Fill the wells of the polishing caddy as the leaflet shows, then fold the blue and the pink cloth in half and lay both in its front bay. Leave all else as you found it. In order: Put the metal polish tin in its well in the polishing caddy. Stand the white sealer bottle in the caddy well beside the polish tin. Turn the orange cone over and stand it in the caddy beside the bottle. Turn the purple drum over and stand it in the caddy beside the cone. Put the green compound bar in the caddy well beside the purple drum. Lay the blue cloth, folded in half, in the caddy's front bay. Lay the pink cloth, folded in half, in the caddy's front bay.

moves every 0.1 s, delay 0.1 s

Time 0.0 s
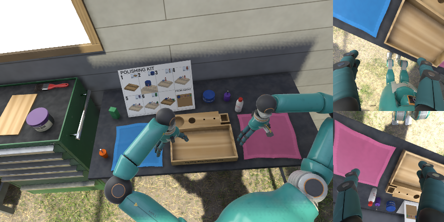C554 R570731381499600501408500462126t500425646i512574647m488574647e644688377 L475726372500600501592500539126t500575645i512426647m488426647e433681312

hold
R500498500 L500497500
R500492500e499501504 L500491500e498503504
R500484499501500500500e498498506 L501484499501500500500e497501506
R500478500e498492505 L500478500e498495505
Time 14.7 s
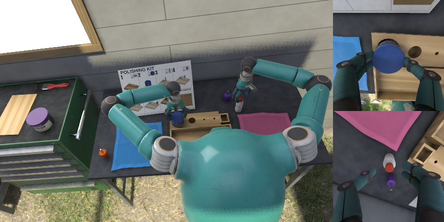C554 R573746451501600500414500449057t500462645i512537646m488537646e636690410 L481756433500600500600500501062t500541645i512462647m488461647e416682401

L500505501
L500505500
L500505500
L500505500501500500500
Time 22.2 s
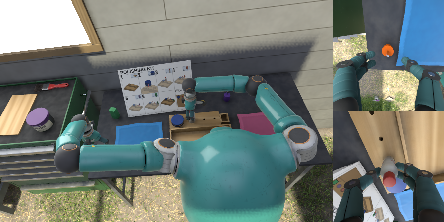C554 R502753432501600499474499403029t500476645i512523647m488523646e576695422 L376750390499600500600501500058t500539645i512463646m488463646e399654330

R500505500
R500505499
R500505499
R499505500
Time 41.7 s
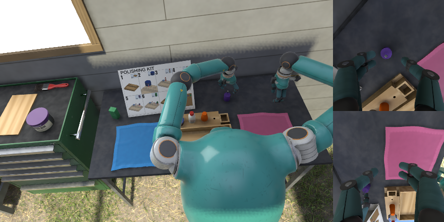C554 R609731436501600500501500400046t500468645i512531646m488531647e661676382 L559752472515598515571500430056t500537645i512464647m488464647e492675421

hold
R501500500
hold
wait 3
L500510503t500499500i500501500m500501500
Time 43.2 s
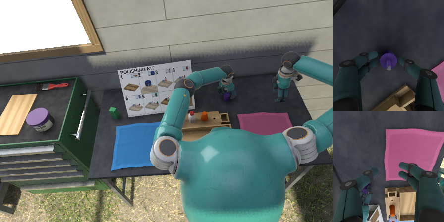C554 R611731436501600500501500400046t500468645i512531646m488531647e662676381 L559768474515598515571500430046t500532645i512468646m488468646e496687420

L500500499t500497500i500503500m500503500
Lt500496500i500505500m500505500
Lt500496500
Lt500496500i500505500m500504500
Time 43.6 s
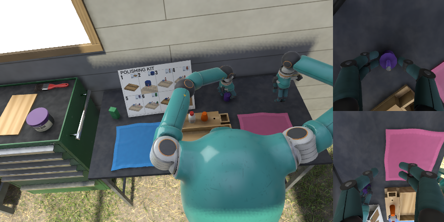C554 R611731436501600500501500400046t500468645i512531646m488531647e662676381 L559768474515598515571500430040t500528645i512471646m488471646e496686420

Lt500496500i500505500m500504500
Lt500496500m500504500
Lt500501500i500505500m500499500
Lt500498500i500501500m500501500
Lt500494498i500504499m500504499
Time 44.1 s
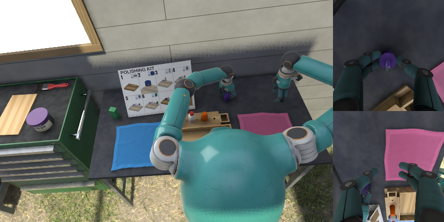C554 R611731436501600500501500400046t500468645i512531646m488531647e662676381 L559768474515598515571500430032t500525646i512477647m488475647e496686420

Lt500491498m500505499
Lt500494498i500503499m500504499
Lt500494499i500504499m500505499
hold
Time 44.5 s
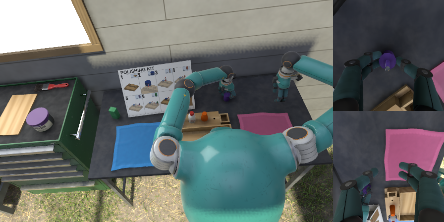C554 R611731436501600500501500400046t500468645i512531646m488531647e662676381 L559768474515598515571500430030t500523645i512477647m488475647e496686420

Lt500494498i500506498m500506498
Lt500493498m500506499
R499500500500500501500t500496500i500504500m500504500 L500498500
R495499500500500504500t500493500i500507500m500507500 L500488500
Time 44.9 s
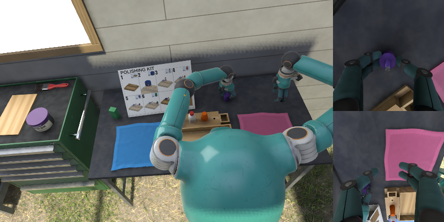C554 R611731436501600500501500400046t500468645i512531646m488531647e662676381 L559768474515598515571500430029t500523645i512477646m488476646e496686420

R490498501500501508500 L499476500500501499500
R484497501500501512500 L495471496501500495500
R479496501500500516500 L491472492501499489500
R476496502500500517500 L486477489501499485500
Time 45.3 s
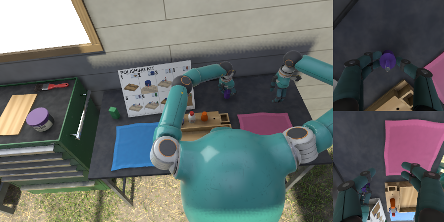C554 R607730437490599500500500400058t500462645i512537646m488537647e662676380 L558760473518597515571498429029t500523645i512478646m488476647e491680422

R476496502500500518500 L485481487502499482500t500492498i500506499
R476496502500500518500 L484484485501499481500t500491497i500507498m500507498e445488499
R477496502500500518500 L485484485501499481500
R476496502500500518500e502504497 L485485485501500481500t500491497i500508498m500508498
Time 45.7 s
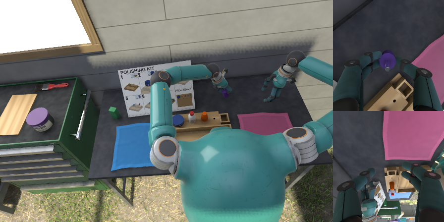C554 R596728437464593499501500400059t500461645i512538646m488537647e664678379 L553751468541589519570483430028t500523645i512478646m488476647e468672423

R476497501500500518500 L485485485500500480500
R476496502500501518500 L484485486500500480500
R476497502500501519500 L485484486500500481500
R476497502501500519500 L486485485500500481500
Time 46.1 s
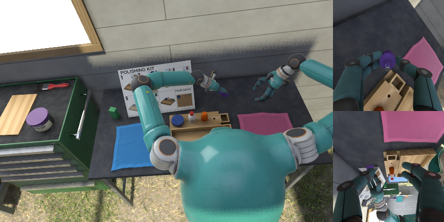C554 R585726438441581499500499400059t500461645i512538646m488537647e664681378 L547744461565573520562464430028t500522645i512478646m488477646e447674419

R476497501501500518500 L486485485500500481500
R475497501500500518500 L486485486500500481500
R475497502500500518500 L486485486500501480500
R475497502500500518500e496532502 L486486486500501480500
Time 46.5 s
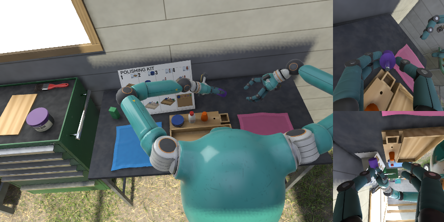C554 R576724438423564500500500400059t500461645i512538646m488537647e664688378 L542737456581556521552451430027t500522645i512478646m488477646e429684411

R475497502500500518500e494540502 L485486486500501480500
R475497501500500518500e491544501 L486484486500502481500
R475499501500501518500e488546501 L486486486499502481500
R475497502500501518500e484547500 L487484487500502480500
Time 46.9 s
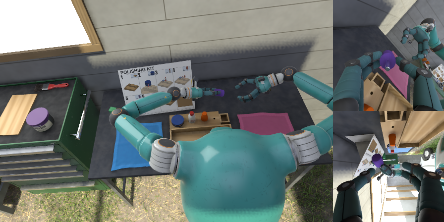C554 R563722439408539499501499400059t500461645i512538646m488537647e662704379 L535730449594528519533437430027t500522645i512478646m488477646e417707398

R475498502500500518500e479549500 L486486486500502480500
R476496502500500517500e476548499 L487485487500502481500
R478497501500500516500e474544498 L488487488499502482500
R483499501500500512500e478534498 L491491491499502486500
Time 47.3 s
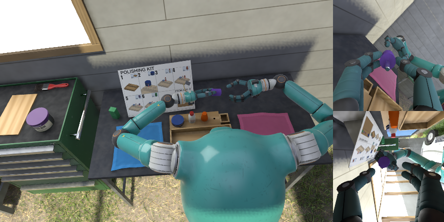C554 R552720440401513500500500400059t500461645i512538646m488537647e653724379 L529723443599501517512431429027t500522645i512478646m488477646e416728383

R489499500501500508500e484522498 L494493494500501491500
R494500500e490514498 L497497497
Re493509498 L499499499500500498500
R499499500500500501500 L500499500
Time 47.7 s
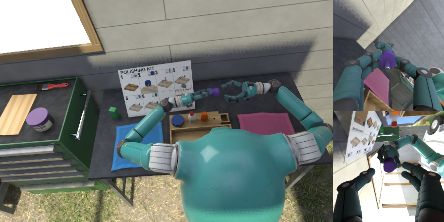C554 R547719440400500499501500400059t500461645i512538646m488537647e646735378 L527720440598487515501429429027t500522645i512478646m488477646e419737377

hold
R500501500
hold
hold
hold
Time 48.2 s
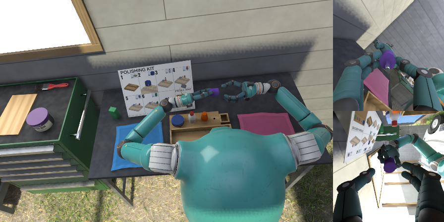C554 R547719440400499500500500400059t500461645i512538646m488537647e644737378 L526719440598486515501429429027t500522645i512478646m488477646e419737376

R493498499t500502500i500499500m500499500e495505501
R486496498500501501500t500505500i500496500m500496500e488511502
R483495499i500495500m500495500
R484496500500501501500t500505500i500495500m500495500
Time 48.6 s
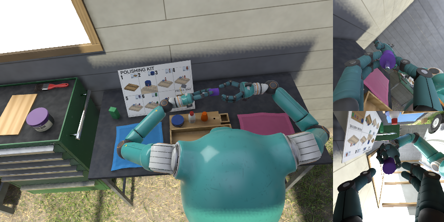C554 R543718440400499500500500400055t500464645i512536646m488536647e642739378 L526719440598486515501429429027t500522645i512478646m488477646e419738376

R486498500t500501500i500499500m500499500
R488500499t500504500i500497500m500497500
R493500500t500502500
Rt500503500
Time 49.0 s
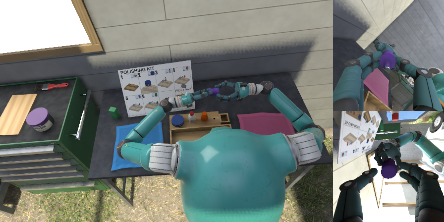C554 R538717440400498501499500400049t500467645i512533646m488533647e639741380 L526719440598486515501429429027t500522645i512478646m488477646e419737377

Rt500499500
Rt500504500i500496500m500496500
Rt500505500i500495500m500495500
Rm500495500
Rt500505500i500495500m500495500
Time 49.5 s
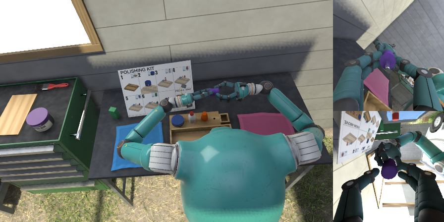C554 R537717440400498501499500400039t500472645i512528646m488528647e638741381 L526719440598486515501429429027t500522645i512478646m488477646e419737377

Rt500505500i500495500m500495500
Rt500505500m500495500
Rt500501500i500495500m500495500
Rt500502500i500499500m500499500
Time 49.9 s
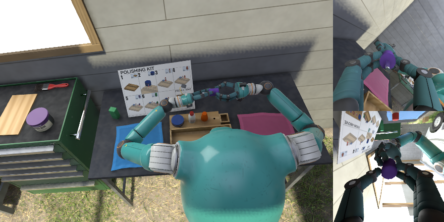C554 R538717440400498501499500400031t500476646i512524647m488523647e638741381 L526719440598486515501429429027t500522645i512478646m488477646e419737377

Rt500506498i500496499m500496499
Rt500510497i500494498m500494498
Rt500511497i500493498m500493498
Rt500511497i500492498m500492498
hold
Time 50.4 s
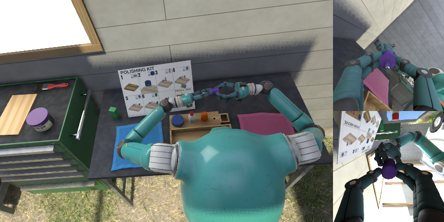C554 R537717440400498501499500400028t500478645i512523647m488522647e638741381 L526719440598486515501429429027t500522645i512479646m488477646e419737377

Ri500492498
hold
Lt500494499i500504499m500506499
Lt500498500i500501500m500502500
Lt500501500i500499500m500499500
Lt500502500i500498500m500498500
Lt500503500i500497500m500497500
Lt500504500i500496500m500496500
Lt500507500i500493500m500493500
Lm500495500
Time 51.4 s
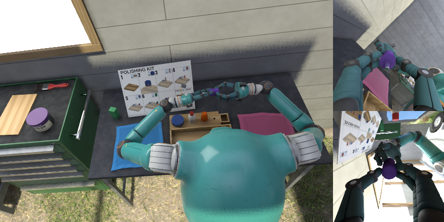C554 R538717440400498501499500400027t500478645i512523646m488522647e638741381 L526719440598486515501429429034t500526645i512476647m488473647e419737377

Li500495500m500497500
hold
L499500500t500504500i500496500m500497500
R503500500 L496501499t500505500i500494500m500495500
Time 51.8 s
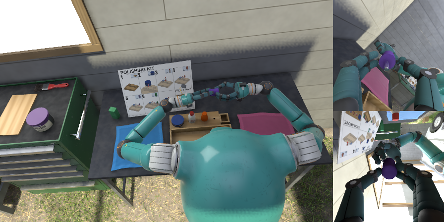C554 R538717440400498501499500400027t500478645i512523646m488522647e638741381 L526719440598486515501429429045t500532645i512470647m488469647e419737377

R507500500 L491502498t500505500i500495500
R513500500 L483502497
R516501499 L477503497t500504500i500496500m500497500
R511502499500500496500 L474504500499501503500t500504500i500496500m500496500
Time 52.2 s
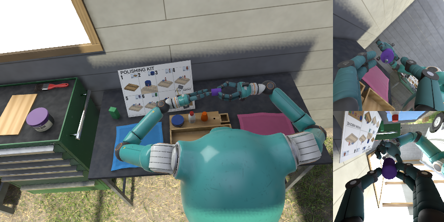C554 R542717440400498501499500400027t500478645i512522646m488522647e640741379 L521720439598486515501429429055t500536645i512465647m488464647e417737374

R503504499499499492500 L472505503498501508500
R497505498500499487500e514476511 L465506506496500513500
R496507497500500483500 L457508507495500516500
R497508497500500481500 L452508507495500517500e472454494
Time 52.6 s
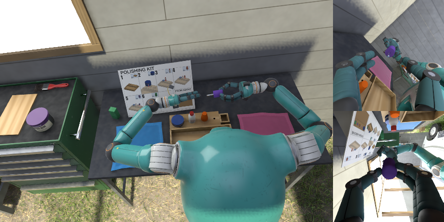C554 R542720439401513500500500400027t500478645i512522646m488522647e644735381 L507723440599500515510427432061t500540645i512461647m488461647e409729370

R497509497500500481500 L451509507495500518500
R496508498500500481500 L451509508494500518500
R496507498500500481500 L451508508494499518500
R496508497500500481500 L451509508495499518500
